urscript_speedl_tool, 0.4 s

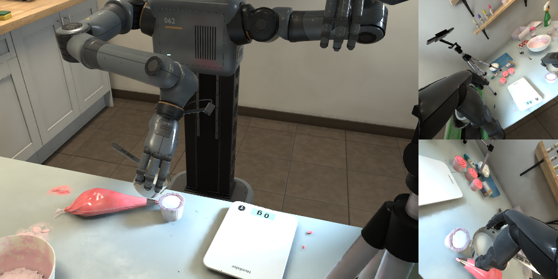R -119 541 684, -29 96 3, -10 0 -100, 69, tips 17 5 123, 27 89 125, 6 92 125, -16 84 121. L 243 219 726, 0 100 0, 28 0 96, 96, tips 17 13 122, 29 -106 123, 6 -107 125, -18 -107 121. Camera 670, 0 54 84, 100 0 0

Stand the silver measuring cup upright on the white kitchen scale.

speedl(in_tool([0.019, 0.009, -0.029, 0.00, 0.18, 0.00]), a=5) # right
rq_move(112) # right
set_thumb([0.000, 0.000, 0.000]) # right
set_index([0.000, 0.002, 0.000]) # right
set_middle([0.000, 0.000, 0.000]) # right
set_ring([0.000, 0.000, 0.000]) # right
speedl(in_tool([0.000, 0.000, 0.000, 0.00, 0.00, 0.00]), a=5) # left
rq_move(0) # left
set_thumb([0.000, 0.000, 0.000]) # left
set_index([0.000, 0.000, 0.000]) # left
set_middle([0.000, 0.000, 0.000]) # left
set_ring([0.000, 0.000, 0.000]) # left
